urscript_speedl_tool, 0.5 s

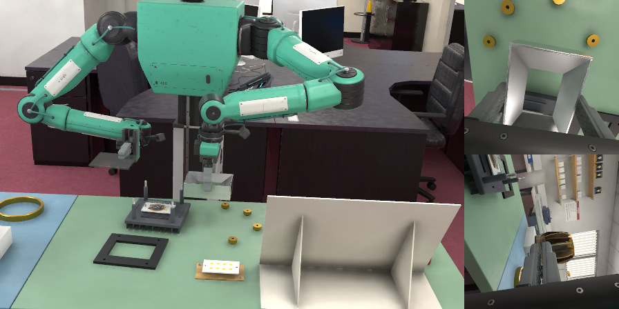R -319 680 1759, -13 0 -99, 1 -100 0, 4. L -36 662 1538, -1 100 0, -8 0 -100, 89. Base. Camera 805, 1 35 93, 100 -4 0

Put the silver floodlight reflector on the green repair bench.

speedl(in_tool([0.000, 0.000, 0.000, 0.00, 0.00, 0.00]), a=5) # right
rq_move(254) # right
speedl(in_tool([0.058, 0.001, 0.180, 0.01, -0.01, 0.05]), a=5) # left
rq_move(72) # left
set_base([0.000, 0.000, 0.000])
